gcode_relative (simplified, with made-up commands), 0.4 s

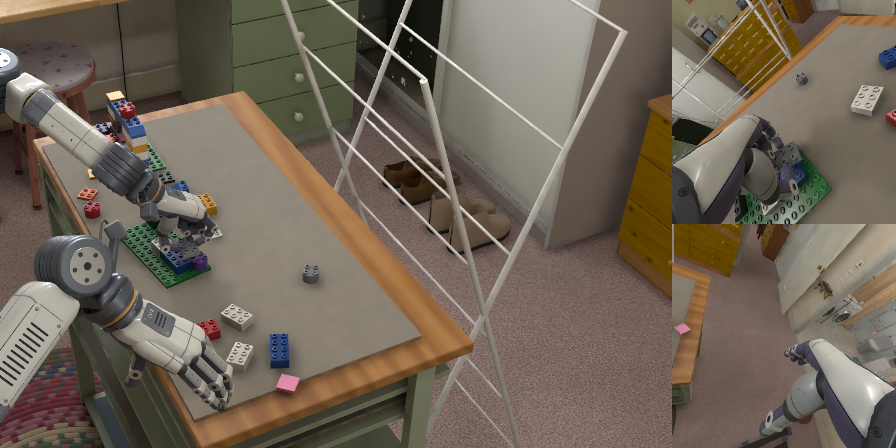R 615 -107 295, 0 0 -100, 100 0 0, 96, tips 15 -12 123, 21 106 124, 4 106 125, -13 107 122, -28 104 102. L 502 437 65, 1 0 -100, -86 -51 -1, 16, tips 17 -25 107, 17 -67 108, 6 -44 69, -10 -41 61, -21 -40 55. Base. Camera 855 -947 1214, -5 79 -61, 100 9 4

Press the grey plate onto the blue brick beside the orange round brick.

T2 G91 G1 X-21.0 Y6.5 Z-9.2 A-0.1 B-0.3 C10.9 S13.0
